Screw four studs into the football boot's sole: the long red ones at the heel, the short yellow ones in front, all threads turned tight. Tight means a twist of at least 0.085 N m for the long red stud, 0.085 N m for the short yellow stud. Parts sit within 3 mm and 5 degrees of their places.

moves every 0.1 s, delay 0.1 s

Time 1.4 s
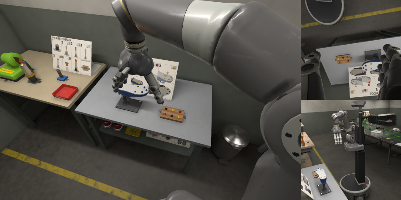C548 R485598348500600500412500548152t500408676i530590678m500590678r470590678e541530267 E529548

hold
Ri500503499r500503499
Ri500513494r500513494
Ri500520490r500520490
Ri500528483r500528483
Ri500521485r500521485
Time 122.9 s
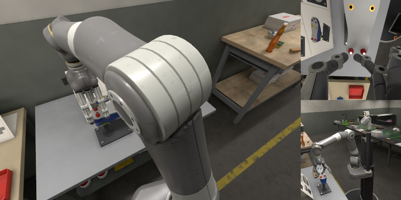C546 R433612355500600500549500413015t500480675i530610669m500518678r470605671e498531281 E486546

R500495500i500507495r500516489
Rt500498500i500505496r500511491
R500500500i500505496m500501500r500508494
Ri500505496
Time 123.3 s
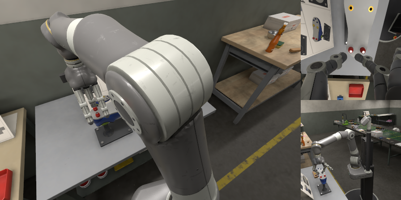C546 R433611355500600500549500413019t500477676i530615665m500520678r470622659e498531281 E486546

Rt500499500i500505496m500501500
Rt500490504i500505496m500510503
Rt500469507i500505495m500532506
Rt500444504i500505495m500550503
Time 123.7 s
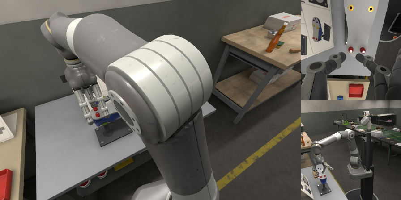C546 R433611355500600500549500413041t500467679i530620661m500532682r470624657e498531281 E486546

Rt500444498i500505496m500557497r500500499
Rt500456493i500503497m500541494
Rt500477494i500505496r500501499
Rt500489496i500502498
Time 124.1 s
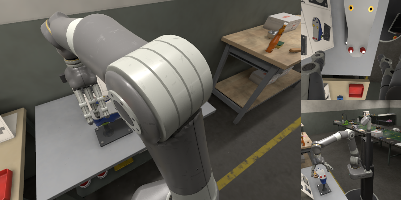C546 R433611355500600500549500413152t500412678i530623658m500589679r470624657e498531281 E486546

Rm500502499
R501500501500499500500t500502499m500496500
R506500503500495500500t500510499m500488500
R513500505501491500500t500510499
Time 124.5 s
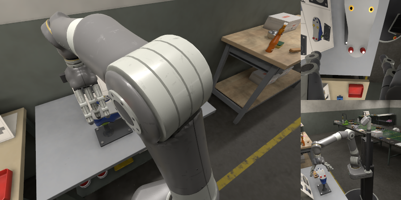C546 R434611355500600500552500415148t500413677i530624657m500584679r470625657e498531281 E486546

R520500508501487500500t500510499m500490499
R525501511500484500500t500508499m500490499
R533502515499484500500t500507500m500490500
R541502518500484500500t500507500m500489500
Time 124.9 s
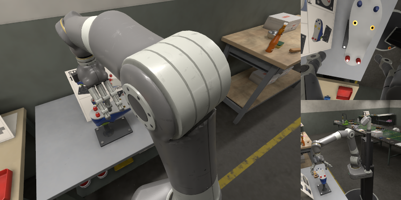C546 R446612360500600500570500429123t500424676i530624657m500570678r470625657e504529281 E486546

R549503522500484500500t500507500m500488500
R555505524500484500500t500507500m500489500
R557507525500483500500t500508500m500489500
R557508525500483500500t500508500m500488500
